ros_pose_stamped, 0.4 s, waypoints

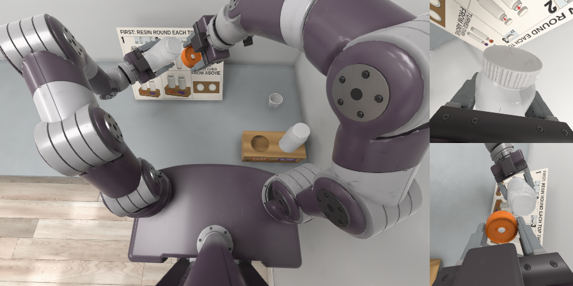R 422 79 374, 29 57 -77, 77 33 54, 55. L 521 197 287, 71 -70 -8, 54 47 70, 70. Base. Head 2 68. Camera -1 3 776, 37 1 -93, 3 -100 0
right_pose: {position: {x: 0.4216, y: 0.0795, z: 0.3741}, orientation: {x: -0.468, y: -0.815, z: -0.342, w: 0.015}}
right_gripper: {position: 0.0552}
left_pose: {position: {x: 0.5210, y: 0.1966, z: 0.2867}, orientation: {x: 0.517, y: 0.523, z: -0.003, w: 0.678}}
left_gripper: {position: 0.0703}
base: {forward: 0.0000, left: 0.0000, turn_left: 0.000}
head: {pan: 0.035, tilt: 1.185}

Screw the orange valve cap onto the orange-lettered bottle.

right_pose: {position: {x: 0.4128, y: 0.1116, z: 0.4233}, orientation: {x: -0.263, y: -0.881, z: -0.388, w: -0.063}}
right_gripper: {position: 0.0452}
left_pose: {position: {x: 0.5212, y: 0.1967, z: 0.2864}, orientation: {x: 0.517, y: 0.522, z: -0.002, w: 0.678}}
left_gripper: {position: 0.0612}
